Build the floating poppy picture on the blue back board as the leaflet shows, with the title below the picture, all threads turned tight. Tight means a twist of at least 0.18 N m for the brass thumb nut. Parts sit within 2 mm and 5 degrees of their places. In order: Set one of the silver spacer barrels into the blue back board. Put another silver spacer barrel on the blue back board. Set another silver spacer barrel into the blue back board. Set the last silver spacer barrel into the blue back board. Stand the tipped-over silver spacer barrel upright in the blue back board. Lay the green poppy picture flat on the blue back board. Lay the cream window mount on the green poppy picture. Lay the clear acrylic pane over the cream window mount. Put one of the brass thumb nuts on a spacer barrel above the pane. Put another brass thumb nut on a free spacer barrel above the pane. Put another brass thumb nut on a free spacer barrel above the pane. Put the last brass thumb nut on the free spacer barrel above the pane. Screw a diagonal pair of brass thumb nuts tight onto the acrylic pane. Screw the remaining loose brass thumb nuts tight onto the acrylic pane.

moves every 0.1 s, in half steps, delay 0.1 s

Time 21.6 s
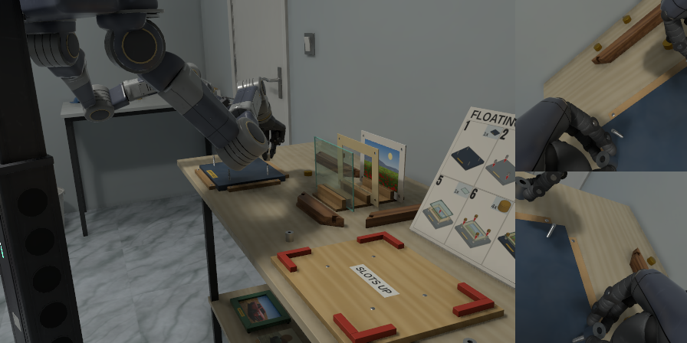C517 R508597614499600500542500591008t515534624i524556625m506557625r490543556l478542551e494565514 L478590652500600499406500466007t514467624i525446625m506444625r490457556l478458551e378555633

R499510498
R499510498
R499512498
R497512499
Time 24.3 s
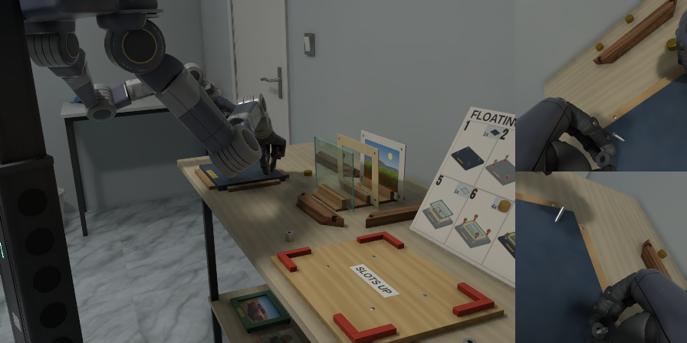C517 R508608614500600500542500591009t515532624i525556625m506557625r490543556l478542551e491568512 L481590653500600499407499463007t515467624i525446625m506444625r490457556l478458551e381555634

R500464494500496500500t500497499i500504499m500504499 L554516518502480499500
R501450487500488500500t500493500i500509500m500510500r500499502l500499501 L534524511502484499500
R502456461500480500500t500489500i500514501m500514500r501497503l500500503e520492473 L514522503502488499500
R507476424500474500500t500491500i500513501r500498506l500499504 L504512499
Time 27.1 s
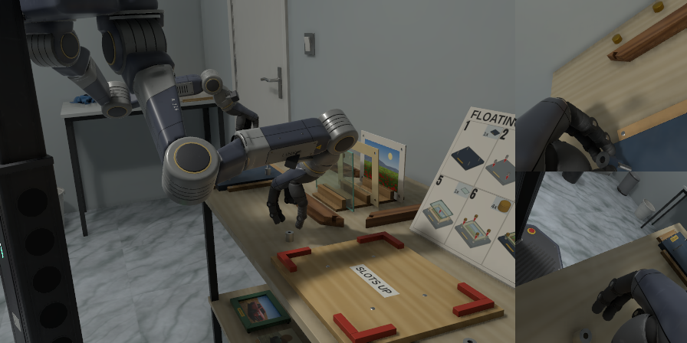C517 R519605502500600500427500568039t515520624i524574625m506574625r490540566l479539560e476561450 L493596656500600500414500449008t515467624i524445626m506444625r490457556l478458551e392553633

hold
L496498500
hold
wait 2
L498506501t500479492i497512495
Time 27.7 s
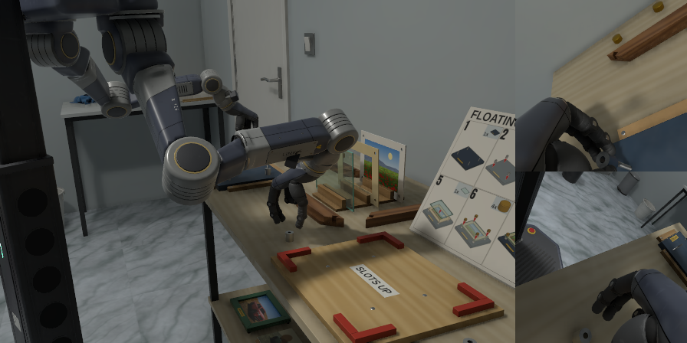C517 R519605502500600500427500568039t515520624i524574625m506574625r490540566l479539560e476561450 L492596656500600500414500449008t515467624i524445626m506444625r490457556l478458551e392554633

L500512500
L500512500
L499510498
L497510499
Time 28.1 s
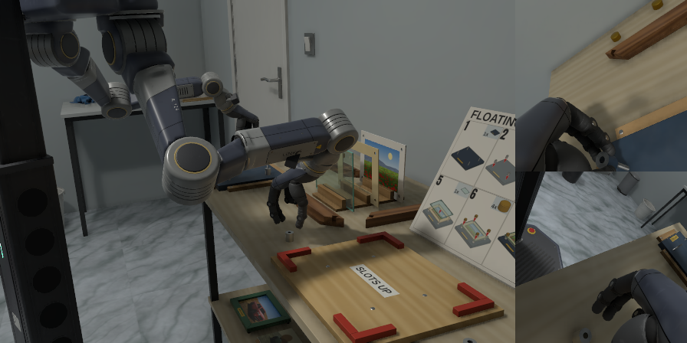C517 R519605502500600500427500568039t515520624i524574625m506574625r490540566l479539560e476561450 L493598657500600500414500448008t514467624i523445626m506444625r490457556l478458551e392554632

L497510499e499498503
L498510501
L496510501
L496506500
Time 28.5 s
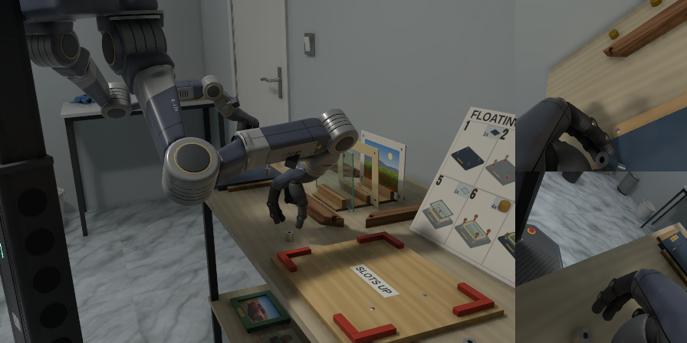C517 R519605502500600500427500568039t515520624i524574625m506574625r490540566l479539560e476561450 L493601656500600500414500449008t514467624i523445626m506444625r490457556l478458551e392554632

hold
hold
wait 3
L496500501
hold
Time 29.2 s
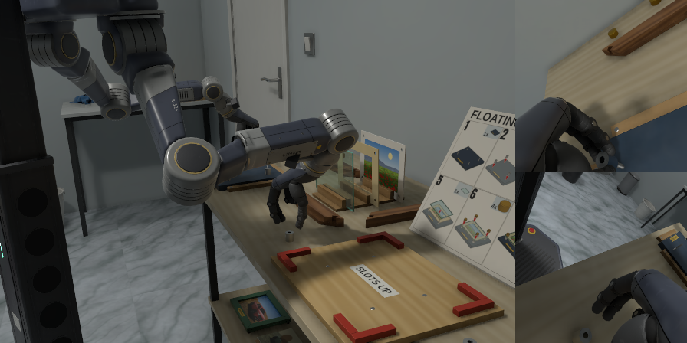C517 R519605502500600500427500568039t515520624i524574625m506574625r490540566l479539560e476561450 L493602656500600500414500449008t514467624i523445626m506443625r490457556l478458551e392555632

hold
L496512501
L496526501
L496532501
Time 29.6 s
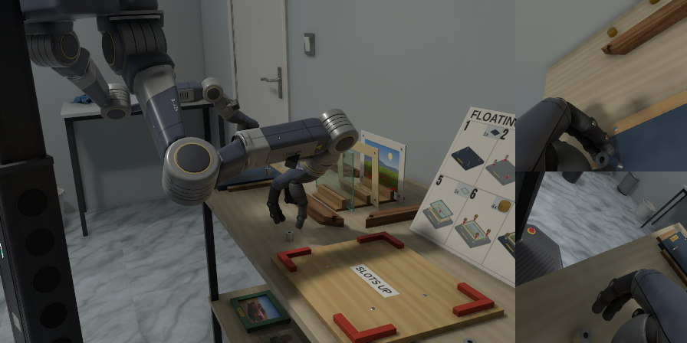C517 R519605502500600500427500568039t515520624i524574625m506574625r490540566l479539560e476561450 L493603656500600500414500449007t514467624i523445626m506444625r490457556l478458551e392555631

L496528501
L496516501
hold
L497500499
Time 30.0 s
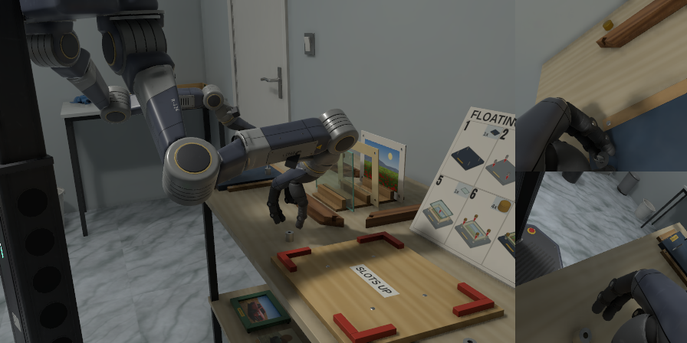C517 R519605502500600500427500568039t515520624i524574625m506574625r490540566l479539560e476561450 L493608657500600500414500448007t514467624i523445626m506444625r490457556l478458551e392557630

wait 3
L499498498
L501498497
hold
hold
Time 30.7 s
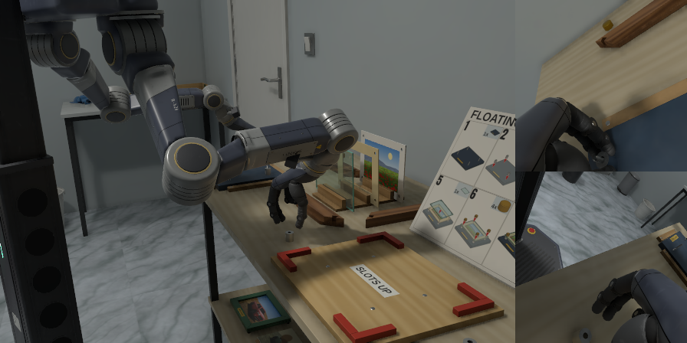C517 R519605502500600500427500568039t515520624i524574625m506574625r490540566l479539560e476561450 L493608656500600500414500448008t514467624i523445625m506444625r490457556l478458551e393557630

R500516500t500504500i500496500m500496500 L497494499t502484495i499509497m500508496
R500530500t500505500i500495500m500495500 L497490499t501495499i500503499m500503499
R498532501 L498482501t500501500i500499500m500499500
R498524501t500504500i500495500m500495500 L497470499t500502500i500498500m500498500
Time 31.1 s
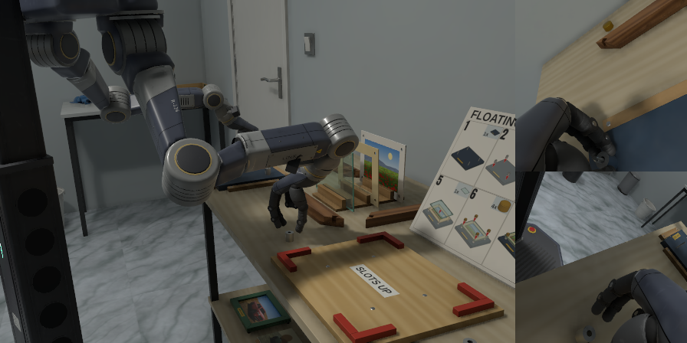C517 R519609502499600500427500568034t515522624i524571625m506571625r490540566l479539560e476562451 L493608656500600500414500448008t514467624i524445626m506443625r490457556l478458551e392557630

R497516499t500503500i500495500m500495500 L491454499t500503500i499496500m500496500
R497508499t500503500i500495500 L477442500500496500500t500504500i500496500m500496500e484484515
Rt500503500i500495500m500495500 L443446503500494500500t500511500i500487500m500486500r500502504l501502503
Rt500504500i500495500m500495500 L409458503500494500500t501511500i500484500m500486500r500501504l500501502
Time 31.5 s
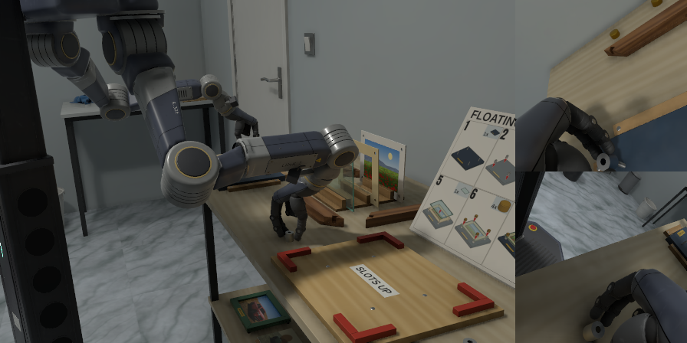C517 R520613502499600500427500568024t515526624i524565625m506565625r490540566l479539560e475563452 L491598656500600500415500447016t514471625i523441626m506440625r490457556l478458551e390555632

Ri500495500 L392466503498492501500t501507500r500502507l501502506
R498498501t500504500i500495500m500495500 L389468502498492501500i500494500r500500504l500501503
Rt500504500i500495500m500495500 L389470502498494501500m501499500e416518481
Rt500504500i500495500m500495500 L389472502498494501500r500500502l500500502e418514476
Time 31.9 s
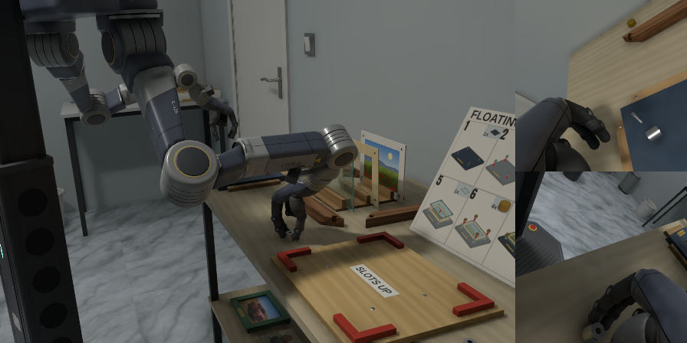C517 R519613502500600500427500568015t515530624i524559626m506560625r490540566l479539560e475562452 L470590657500600500418500443040t514481625i523426626m506426625r490459562l478460556e373559630

Rt500499500i500500499m500495500 L391472501498492501500r500500502e424512469
R498496501t500502500i500497499m500499500 L392470503501494502500
R494476507500504500500t501510497i499494498m500497498r500500499l500501499 L390470504501494502500r500500502l501500502
R490456519500510500500t501519494i498491497m500495496r500500497l500500497 L389470502498492501500
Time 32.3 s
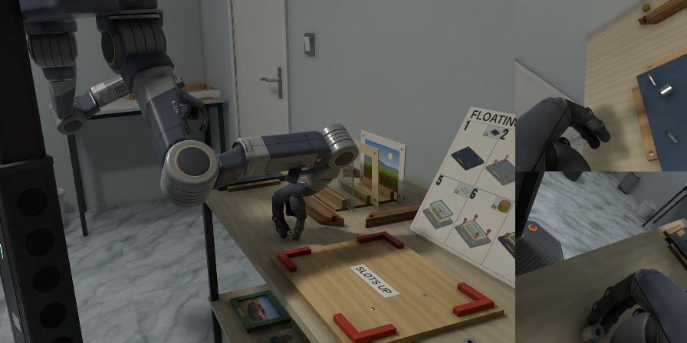C517 R520613502500600500427500568012t515529625i524558625m506556626r490540566l479539560e475562452 L446583658501600500421501438039t515480625i523426626m507426625r490459564l478460558e355563623

R478460549500516500500l501500497 L389470502498492501500r500501501
R464476580500520500500t501516495i498491497m500493497r500500497l501500497e490520519 L394472502499494503500r500501501e443498458
R459484593500522500500r500500497l501501497e490524525 L409476503499496503500e452494465
R459484595500522500500e490526530 L430482503498496501500e466496472
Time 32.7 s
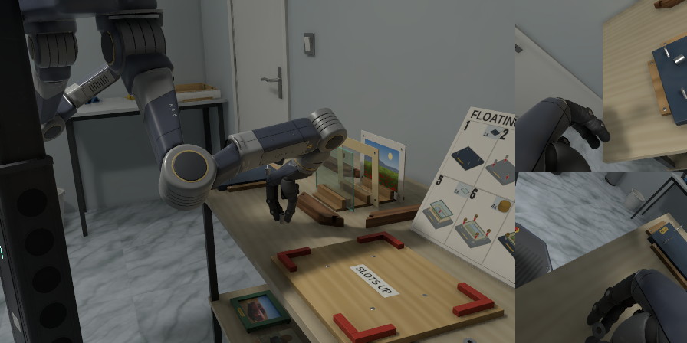C517 R515605513500600500435500576008t515533624i524557625m506556625r490540563l479539557e474565454 L423577659500600500425501434039t515480625i523426626m507426625r490459566l479461559e342564613

R461486594502522499500t501516495r500500497l500500498e494526534 L462490502
R461486594502522499500m499492496r500500497l500500498
R461486594500522500500t502518494i497490496l500500498 L499498498
R459486595500522500500t502519493m499491495r500501498l500501498
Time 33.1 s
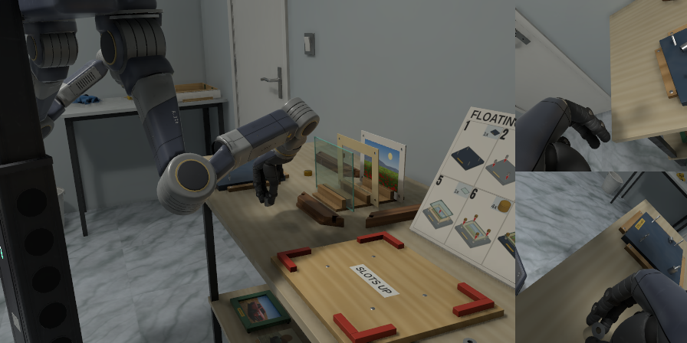C517 R507602534500600500448500586008t515533624i524556626m506556625r490540560l479540554e472570461 L413574660500600500426500433039t515480625i523426626m507426625r490460566l479461559e337564609

R459486593502522499500t502520493i497489496r500501498l500501498
R459486593502522499500t502521493
R460486592502524499500r500501499l500501499e521508543
R460486592502524499500i498488495m500491495
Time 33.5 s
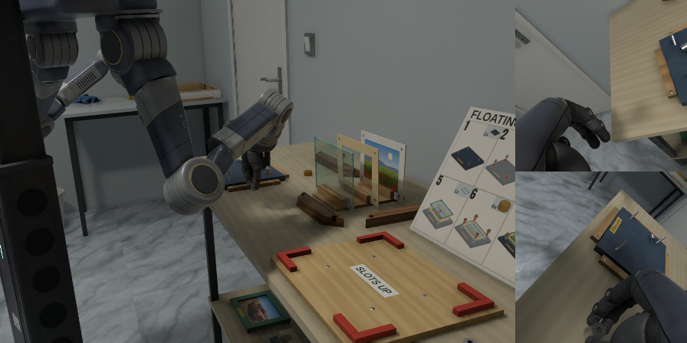C517 R498599555500600500463500593008t516533624i524557626m506556625r490541557l479541552e475574471 L413574660500600499426500433039t515480625i523426626m507426625r490460566l479461559e337564609

R461486594502522499500
R461484594502522499500t501520493m500490495r499501499
R460486592500522500500
R460486592500522500500
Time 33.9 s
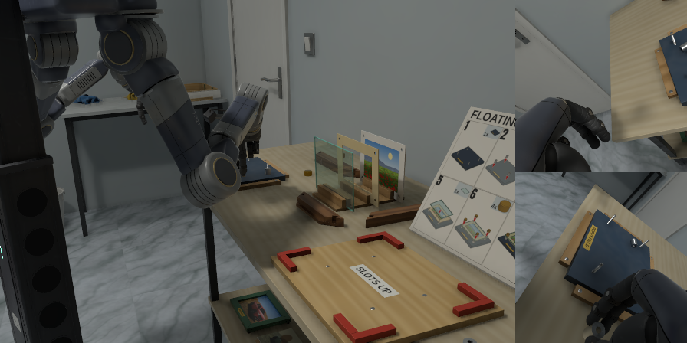C517 R490596577500600500480500598008t515533624i524556626m507556625r490541557l478541551e482574483 L413574660500600499426500433039t515480625i523426626m507426625r490460566l479461559e337564609

R463486593502522499500
R463488589502522499500e532480578
R472502566502518499500
R483514541502514499500
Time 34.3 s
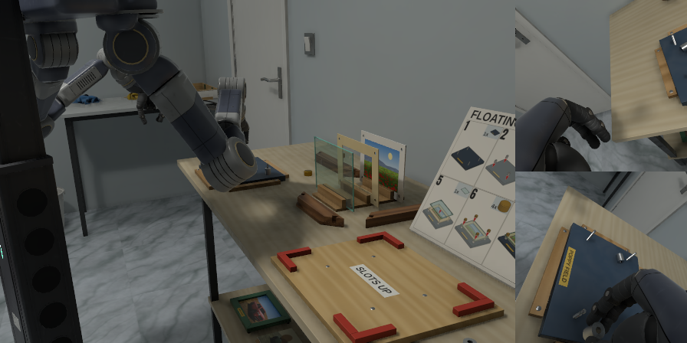C517 R481594598500600500496500600008t515533624i524556625m507556625r490542556l478541551e490571500 L413574660500600499426500433039t515480625i523426626m507426625r490460566l479461559e337564609

R495512519
R501506502
R503502497
hold
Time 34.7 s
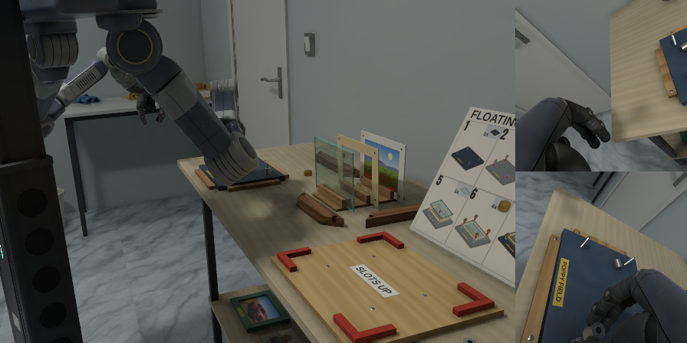C517 R479596604500600500502500600008t515533624i524556625m507556625r490542556l478541551e490571505 L413574660500600499426500433039t515480625i523426626m507426625r490460566l479461559e337564609

hold
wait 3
R500500496
hold
hold
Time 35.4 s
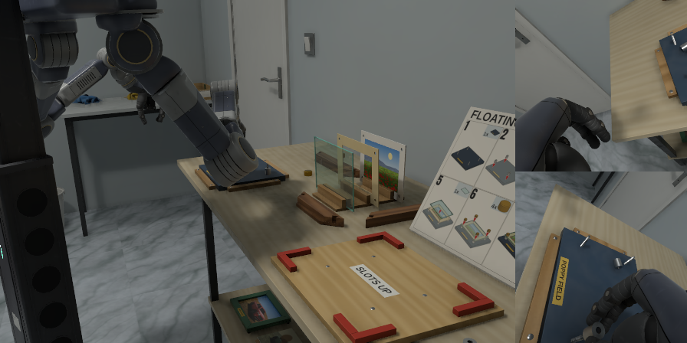C517 R479596603500600500502500600008t515533624i524556625m507556625r490542556l478541551e489571504 L413574660500600499426500433039t515480625i523426626m507426625r490460566l479461559e337564609

Rt502521492i497489496r500501500
hold
R501502497
R502506499
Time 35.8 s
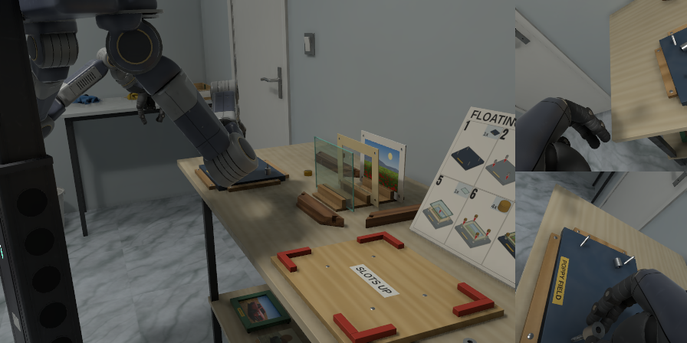C517 R479596603500600500502500600008t516534624i524557626m507556625r490542556l478541551e489571504 L413574660500600499426500433039t515480625i523426626m507426625r490460566l479461559e337564609

R500510500
R499512498
R499510498
R499510498
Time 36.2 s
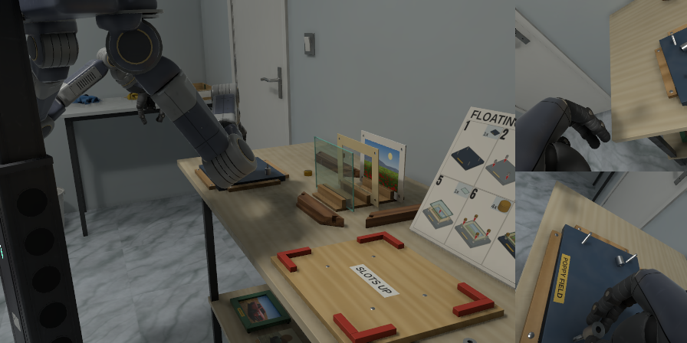C517 R480599604500600500502500600008t516534624i524557626m507556625r490543556l478541551e489571504 L413574660500600499426500433039t515480625i523426626m507426625r490460566l479461559e337564609

R499510498
R499512498
R499510498
hold
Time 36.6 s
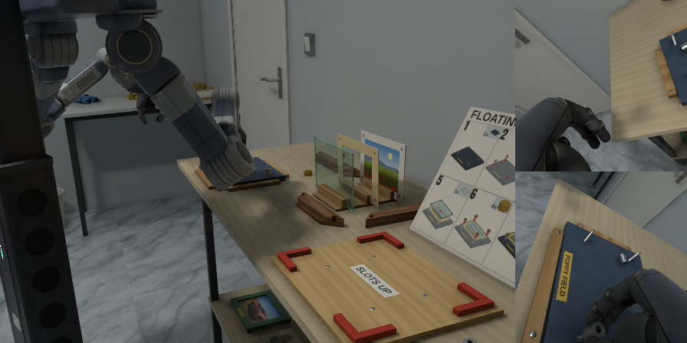C517 R480601604500600500502500600008t516534624i524557626m507556625r490543556l478541551e487572503 L413574660500600499426500433039t515480625i523426626m507426625r490460566l479461559e337564609

hold
hold
R500512496
R500524496
R499530498
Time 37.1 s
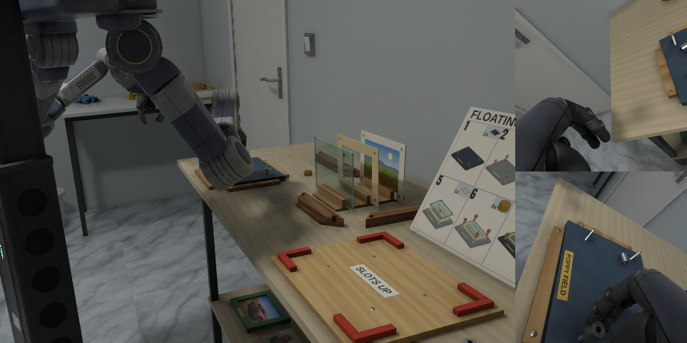C517 R480603604500600500502500600008t516534624i524557626m507556625r490543556l478541551e487573503 L413574660500600499426500433039t515480625i523426626m507426625r490460566l479461559e337564609

R499526498
R499514498
R499504498
R499500498502500499500
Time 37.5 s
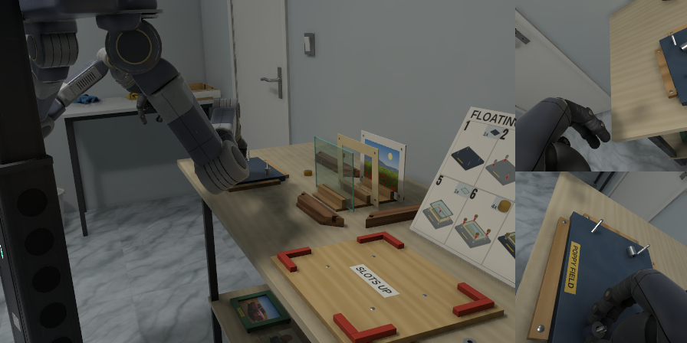C517 R480608604500600500502500600008t516534624i524557626m507556625r490543556l478541551e484574502 L413574660500600499426500433039t515480625i523426626m507426625r490460566l479461559e337564609

hold
hold
R499496498t502515495i498491496m499492496
R499492498t500505499i499497499m500497499
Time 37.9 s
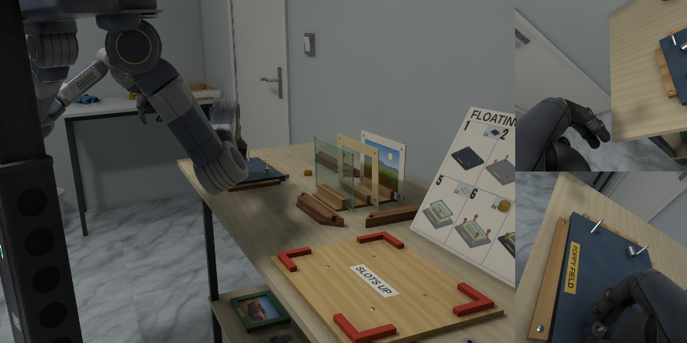C517 R480608604500600501502499600008t516534624i524557626m507556625r490543556l478541551e484574501 L413574660500600499426500433039t515480625i523426626m507426625r490460566l479461559e337564609

R499482498t500499500i500501500m500501500
R501470497500502500500t500498500i500502500m500502500e517490506
R503454492500508500500t500497500i500503500m500504500
R506444483500514500500t500497500i500504500m500505500
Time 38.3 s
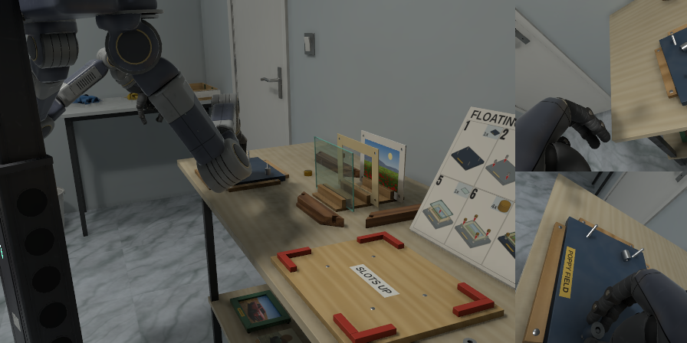C517 R480603604500600501503499600012t516531624i525559626m507558625r490543556l478541551e486573502 L413574660500600499426500433039t515480625i523426626m507426625r490460566l479461559e337564609

R520442456500522500500t499489500i500513500m500514500r500499502l500499501
R533446430500528500500t499489500i499515500m500514500r500498506l500498505
R540452414500532500500t499492500i499511500r500500505l500499504
R543456411498532501500r500499503l500499503e471514453
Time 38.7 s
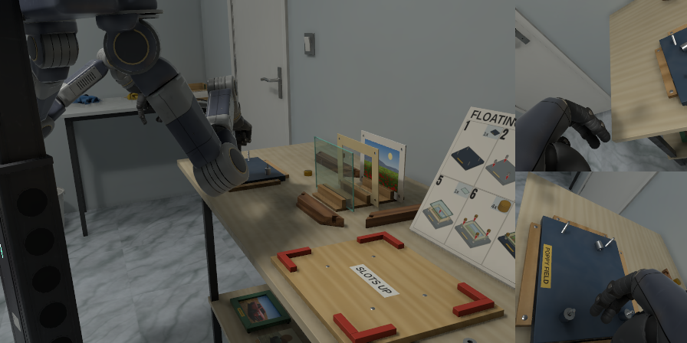C517 R485591593501600502521498598036t515521624i524572626m507572625r490541560l478540554e484574498 L413574660500600499426500433039t515480625i523426626m507426625r490460566l479461559e337564609

R545458410498532501500r500500502l501500502e475510458
R545458410498532501500r500500502e473510463
R543458411498534501500r500500502e475508469
R542458409498534501500r500500502l500500502e481504473
